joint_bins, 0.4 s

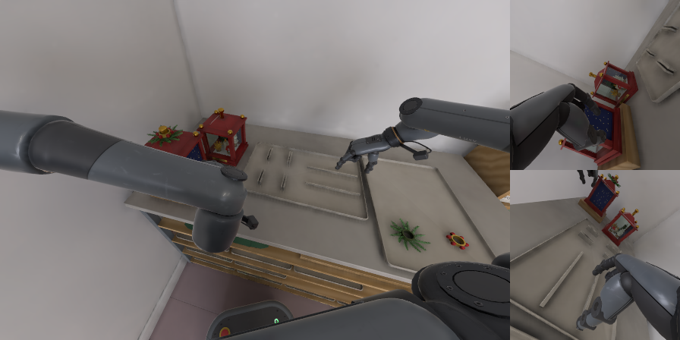R joints 45 106 -58 100 139 -55 -71, 490 -442 82, 5 -2 -100, 47 88 0, 56, tips 17 -3 124, 28 96 125, 6 44 75, -13 40 67. L joints 101 48 -90 135 -147 106 -91, 461 59 144, 52 39 -76, -85 23 -46, 17, tips 17 -23 124, 25 -69 125, 6 -44 75, -13 -40 67. Torso joints 545. Base. Camera 129 -15 521, 68 -13 -72, -18 -98 0

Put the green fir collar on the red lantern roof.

120 144 126 132 151 100 78 85 128 138 128 127 117 128 128 128 128 128 128 128 128 128 128 128 128 128 128 44 128 128 128 128 128 128 128 128 128 128 128 128 128 128 128 128
